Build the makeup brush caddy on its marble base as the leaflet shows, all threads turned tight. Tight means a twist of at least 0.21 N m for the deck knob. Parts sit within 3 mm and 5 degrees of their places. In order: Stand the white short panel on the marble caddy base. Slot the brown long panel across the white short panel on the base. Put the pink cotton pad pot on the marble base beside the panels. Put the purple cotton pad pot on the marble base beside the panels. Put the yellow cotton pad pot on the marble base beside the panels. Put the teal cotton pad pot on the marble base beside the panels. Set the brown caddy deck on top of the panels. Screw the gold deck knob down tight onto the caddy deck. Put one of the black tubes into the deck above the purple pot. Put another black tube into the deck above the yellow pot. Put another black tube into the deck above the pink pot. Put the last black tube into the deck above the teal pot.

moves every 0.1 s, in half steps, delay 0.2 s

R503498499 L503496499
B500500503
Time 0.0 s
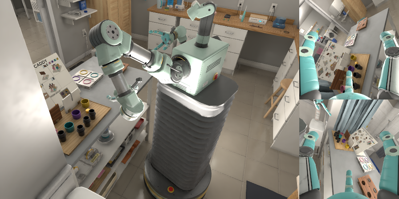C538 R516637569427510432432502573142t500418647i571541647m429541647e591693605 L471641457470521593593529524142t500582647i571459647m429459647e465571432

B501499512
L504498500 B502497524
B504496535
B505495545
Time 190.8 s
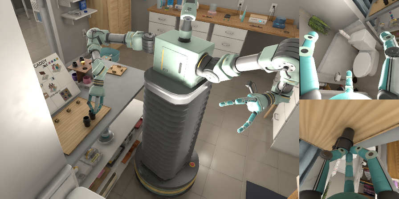C538 R429704477488583445598500479005t500490647i509505647m491505647e419632574 L596641416407521468475529592142t500582647i571459647m429459647e621571410

Rt500508496
Rm507495496
R501496503i494495496
R501486503t500505498i497496498m503496498
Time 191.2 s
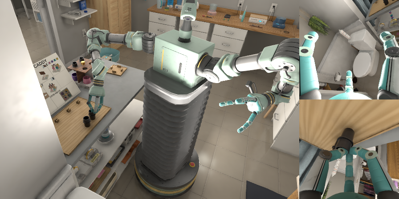C538 R429704477488583445598500479001t500491646i507505646m493505646e419632574 L595641416407521468475529592142t500582647i571459647m429459647e621571410

R500468504
R494450520500504500500
R489440544500508500500
R477436571500514500500
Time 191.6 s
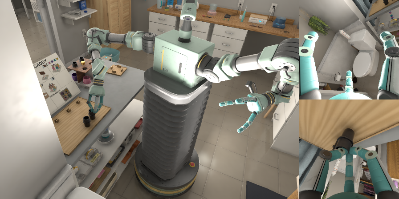C538 R429701478488583445598500478002t500491646i507505646m493505646e420631576 L595641416407521468475529592142t500582647i571459647m429459647e621571410

R470434595502520501500
R464432610503526499500
R462432618503530499500
R461434620504534497500t500506497i496495497m504495497
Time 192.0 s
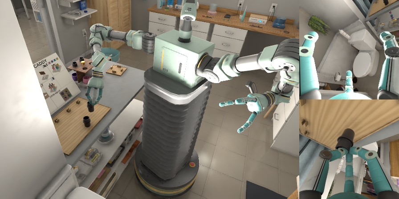C538 R425692489484583447596500471002t500491646i507505646m493505646e426627591 L596641416407521469475529592142t500582647i571459647m429459647e621571410

R461438621504536497500t500507496
R461438621504540497500t500508496i495494496m505494496e579512592
R460440623505542498500i494494496m506493496e577518582
R461442624505542498500
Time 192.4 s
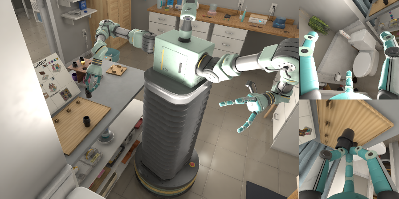C538 R418682508475584452589500454002t500491646i507504646m493505646e438627608 L595641416407521468475529592142t500582647i571459647m429459647e621571410

R461444624505542498500
R461448626504542497500
R458450627504542497500
R457454628505538498500
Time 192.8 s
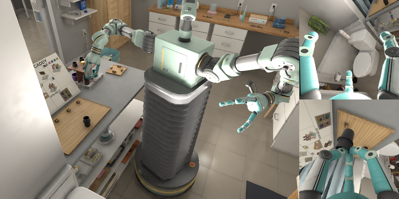C538 R411673528466585461576500434001t500491646i507504646m493504646e451630620 L595641416407521468475529592142t500582647i571459647m429459647e621571410

R457460628505536498500e560510540
R458474627504532500500
R461492621503528499500
R466512602503522499500i495493496m505494496
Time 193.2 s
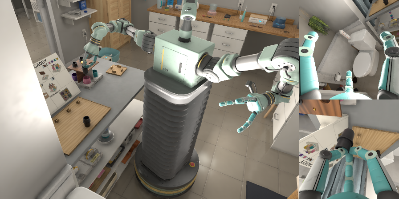C538 R404666548460587471560501420001t500491646i507504646m493504646e461632627 L595641416407521469475529592142t500582647i571459647m429459647e620571410

R476532573503516499500
R487536543502510501500
R496526521
R500512509
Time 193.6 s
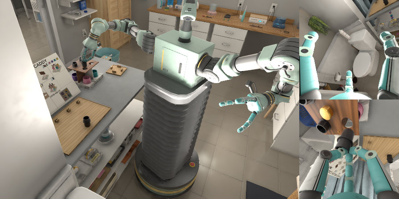C538 R399668564457587477550502414001t500491646i507504646m493504646e468633630 L595641416407521468475529592142t500582647i571459647m429459647e620571410

hold
hold
Ri495494496m504494497
hold
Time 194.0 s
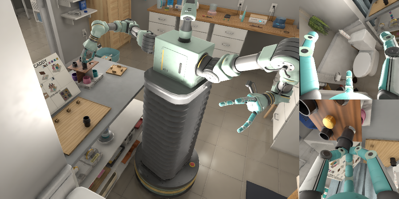C538 R398671566456587478549502413001t500491646i507504646m493504646e469633631 L595641416407521468475529592142t500582647i571459647m429459647e620571410

R500500500
R500504500498500499500
R500508500
R500510500
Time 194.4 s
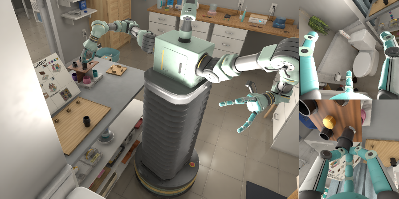C538 R398671566456587478549502413001t500491646i507504646m493504646e469633630 L595641416407521468475529592142t500582647i571459647m429459647e620571410

R502510501
R502512501
R502512501
R502512501t500509496i496493497m503494497
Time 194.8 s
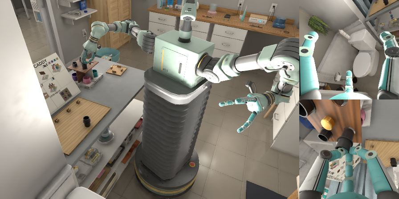C538 R398673565457587477549501413001t500491646i507504646m493504646e469634631 L595641416407521468475529592142t500582647i571459647m429459647e620571410

R502512501
R502510501
R502510501
R504510502
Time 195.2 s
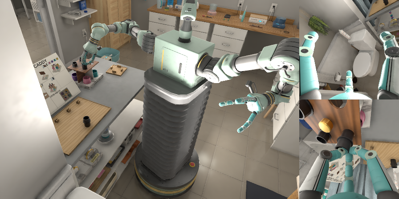C538 R398676565457587477549501413002t500491647i507504646m493504646e469634631 L595641416407521468475529592142t500582647i571459647m429459647e620571410

R504512502
R502512501
R502512501
R502512501e499508497
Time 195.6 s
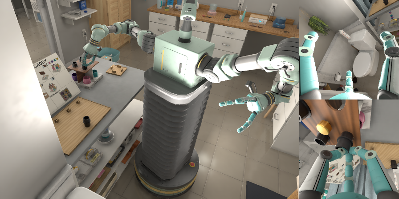C538 R398678565457587477549501413002t500491647i507504646m493504646e470635631 L595641416407521468475529592142t500582647i571459647m429459647e620571410

R502512501e499508497
R502510501e499508497
R502512501e499508497
R502510501
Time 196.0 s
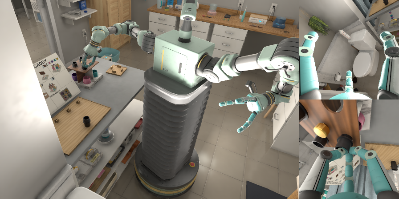C538 R398680565457587477549501413002t500491647i507504646m493504646e470636631 L595641416407521468475529592142t500582647i571459647m429459647e620571410

R502506501
hold
R504500502
hold
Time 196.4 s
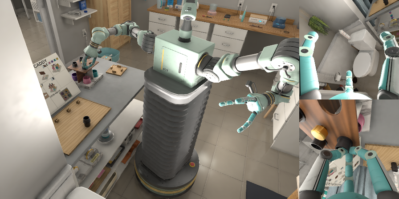C538 R398682565457587477549501413002t500491647i507504646m493504646e470637631 L595641416407521468475529592142t500582647i571459647m429459647e620571410

hold
R502498501
Rt500507496i498495497m503495498
Rt500502499i499498499m501498499
R502496501t500499500i501500500m499500500
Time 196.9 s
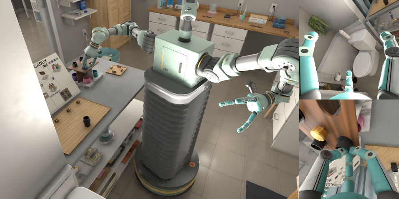C538 R398682565457587477549501413002t500491647i507504646m493504646e470637631 L595641416407521468475529592142t500582647i571459647m429459647e620571410

R502494501t500498500i502501500m498501500
Rt500497500i503502500m497502500
R502492501t500496500i504502500m496502500
R502486501i504502500m496502500
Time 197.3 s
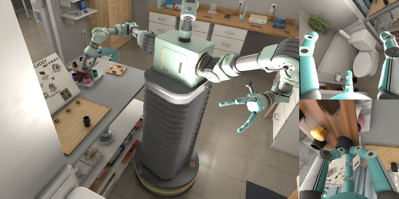C538 R398682565457587477549501413005t500488647i509505646m491505646e470637631 L595641416407521468475529592142t500582647i571459647m429459647e620571410

R502466501
R504446497i502501501
R508430479500496500500i501501501
R514430455500492500500
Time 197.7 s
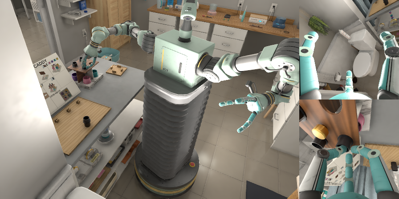C538 R398679565457587477549501413013t500485647i512507646m487507646e470635630 L595641416407521468475529592142t500582647i571459647m429459647e620571410

R522444421499486502500
R529464394497480501500
R534484376497476501500e423490454
R536500368497472501500e417492447
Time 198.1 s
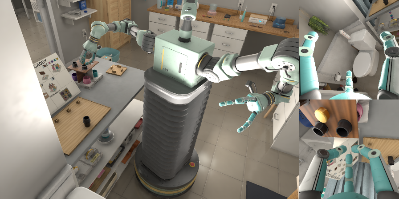C538 R400669557458587475553501415015t500485647i513508647m487507646e463632627 L595641416407521468475529592142t500582647i571459647m429459647e620571410

R537510366497468501500
R539518367496466503500
R538522369496464503500
R540528370495464502500
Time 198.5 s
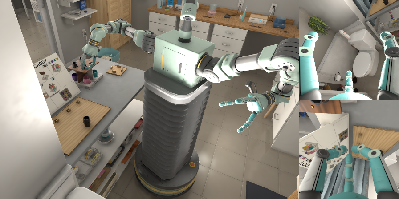C538 R405669536462587468565501424015t500485647i513508647m487507646e449630619 L595641416407521468475529592142t500582647i571459647m429459647e620571410

R537530371496462500500
R537532371495462502500
R537536371497462501500
R537538371496462503500
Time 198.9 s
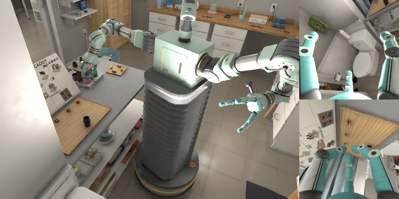C538 R412675512469585458581500441015t500485647i513508647m487507646e437627606 L595641416407521468475529592142t500582647i571459647m429459647e620571410

R536540372497464501500e434490388
R535542374495464502500e439494386
R535546374495468502500e444498381
R536550377495470502500e451506376
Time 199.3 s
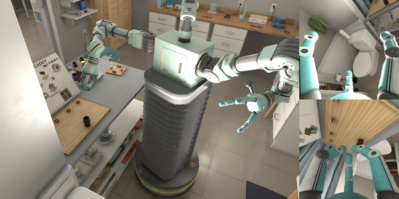C538 R416680493477585452590500457015t500485647i513508647m487507646e425625589 L595641416407521468475529592142t500582647i571459647m429459647e621571410

R534556380497474501500
R532558388497478501500
R527558413497482501500
R520554438497488501500
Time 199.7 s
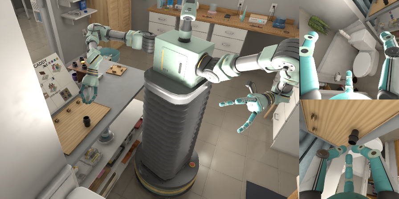C538 R422689473485584447596500472015t500485647i513508647m487507646e418626570 L595641416407521468475529592142t500582647i571459647m429459647e621571410

R513536466
hold
R502504496
hold
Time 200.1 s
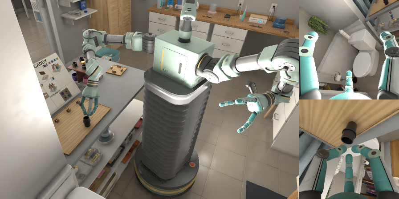C538 R425697462488583446598500478015t500485647i513508647m487507646e416630561 L595641416407521469475529592142t500582647i571459647m429459647e621571410

hold
hold
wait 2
R501498503
hold
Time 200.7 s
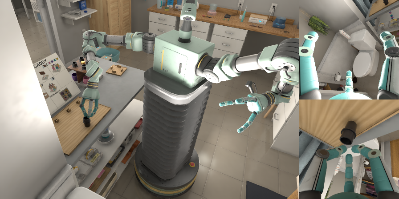C538 R425698462488583445598500478015t500485647i513508647m487507646e416631561 L596641416407521468475529592142t500582647i571459647m429459647e621571410

hold
R500512504
R500526504500498500500
R500536504
R503534504
R503524504
hold
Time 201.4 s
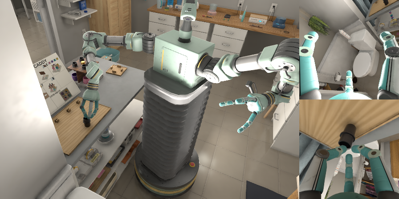C538 R425702463489583445598500479015t500485647i513508647m487507646e416633561 L596641416407521468475529592142t500582647i571459647m429459647e621571410

hold
hold
hold
Rt500506500i495497500m504498501
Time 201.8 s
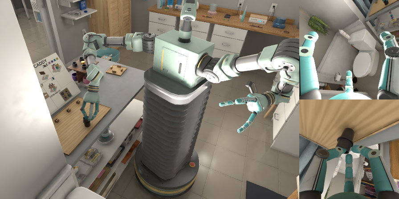C538 R425704463488583445598500479015t500485647i513508647m487507646e417634561 L596641416407521469475529592142t500582647i571459647m429459647e621571410

hold
Rt500506500i495497500m504498500
Rt500506499i495497499m506497499
Rt500501499i499499499m506497499
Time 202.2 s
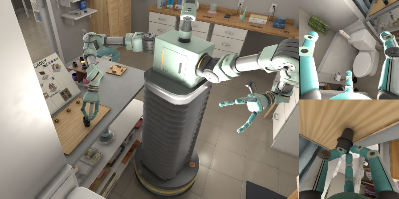C538 R425704463488583445598500479007t500490647i510505647m490506647e417634561 L596641416407521468475529592142t500582647i571459647m429459647e621571410

Rt500504498i495497497m505497497
Rt500507496i491494495m507495495
Rt500510495i490494494m508494494
Rm507494495
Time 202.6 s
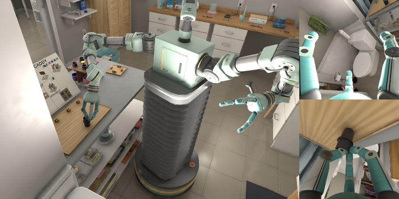C538 R425704463488583445598500479003t500490647i508505647m493505647e417634561 L596641416407521468475529592142t500582647i571459647m429459647e621571410

R502496501
R501482503t500508496i492493495e498484499
R499460506500502500500i493493495
R490438524500504500500
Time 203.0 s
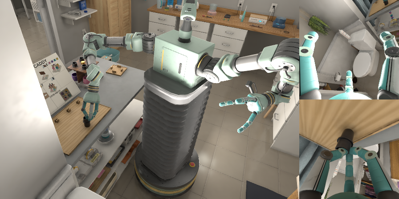C538 R425704463488583445598500479001t500491647i507505646m493505646e416634561 L595641416407521468475529592142t500582647i571459647m429459647e621571410

R477424553500510500500
R464418583500514500500
R457420606501520498500
R455424619501524498500
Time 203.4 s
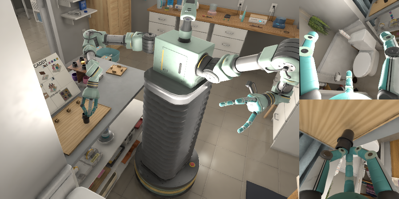C538 R423695467487583446597500476001t500491647i507505646m493505646e418628569 L595641416407521469475529592142t500582647i571459647m429459647e621571410

R456428626503528499500
R460432630504532497500
R462434631504534497500
R465438635504536497500i493492495m506494496
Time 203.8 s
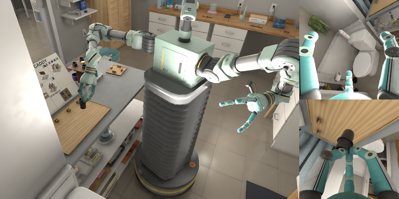C538 R414682489479584449592500461001t500491647i507505646m493505646e425625588 L595641416407521468475529592142t500582647i571459647m429459647e621571410

R468440637503538499500
R471442640503540499500
R476444640504542497500e577520586
R479446642504542497500e575526577
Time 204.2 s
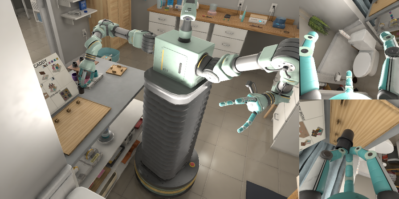C538 R409673507471584455584499445001t500491647i507504646m493504646e436626606 L595641416407521468475529592142t500582647i571459647m429459647e621571410

R482450641504542497500
R484454642505540498500t500509495i494492495m505494496
R486458646505540498500
R490462648505538498500
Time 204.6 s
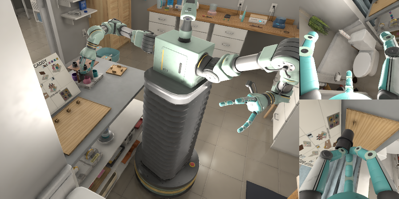C538 R405664533462586465567499426001t500491647i507504646m493504646e449630618 L595641416407521468475529592142t500582647i571459647m429459647e620571410

R493468649503538499500e585518553
R498476649503534499500e589518550
R501488651503532499500e596520549
R507510645503528499500
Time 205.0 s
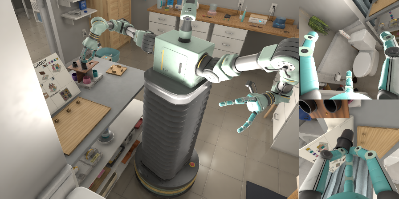C538 R403660554457587474552500415001t500491647i507504646m493504646e463633627 L595641416407521468475529592142t500582647i571459647m429459647e620571410

R510534635503526499500
R510554608503522499500m504494496
R508568572503516499500
R507560539
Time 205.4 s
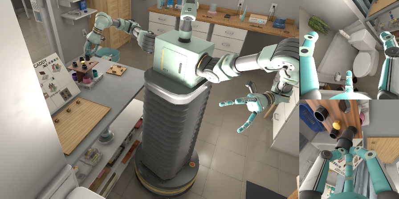C538 R404663579454587483537501407001t500491647i507504646m493504646e478637634 L595641416407521468475529592142t500582647i571459647m429459647e620571410

R505538516
hold
R502504501
R500500500500502500500
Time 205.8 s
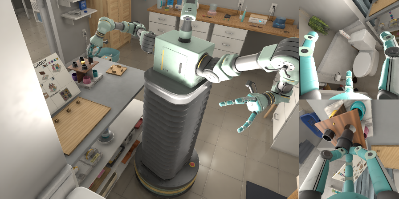C538 R404671584454587485534502406001t500491647i507504646m493504646e484640635 L595641416407521468475529592142t500582647i571459647m429459647e620571410

Rt500510495i495492496m504494497
hold
R502496501
hold
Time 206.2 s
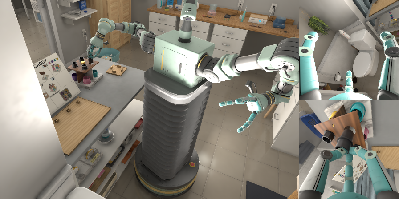C538 R404671584454587486533502406001t500491647i507504646m493504646e483640635 L595641416407521468475529592142t500582647i571459647m429459647e620571410

R502496501501500498500e495502497
R501498498503500495500
R501502498
R501508498
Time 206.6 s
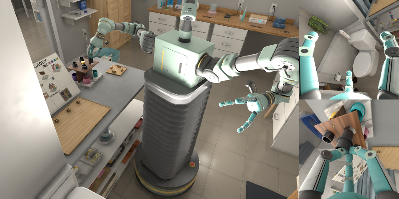C538 R404671584454588486533502406001t500491647i507504646m493504646e483640635 L595641416407521468475529592142t500582647i571459647m429459647e620571410

R502510501
R502512501
R501512503
R502512501
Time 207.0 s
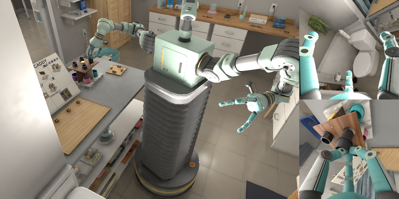C538 R404673584456589487533502406001t500491647i507504646m493504646e482640634 L595641416407521468475529592142t500582647i571459647m429459647e620571410

R502512501
R502514501m503494498
R502514501
R502514501
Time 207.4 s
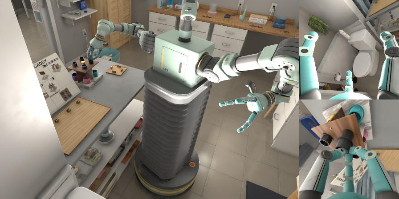C538 R404676584456589487533502406001t500491647i507504646m492504646e483641634 L595641416407521468475529592142t500582647i571459647m429459647e620571410

R502512501
R502512501
R502512501
R502514501
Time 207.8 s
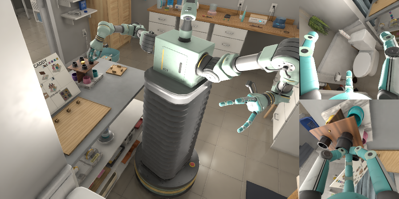C538 R404678584456589487533502406001t500491647i507504646m492504646e483641634 L595641416407521468475529592142t500582647i571459647m429459647e620571410

R502514501
R502512501
R502512501
R502512501
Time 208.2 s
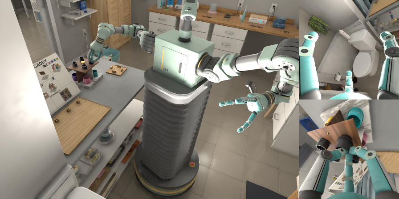C538 R404680584456589487533502406001t500491647i507504646m492504646e484642634 L595641416407521468475529592142t500582647i571459647m429459647e620571410

hold
R502504501
hold
hold
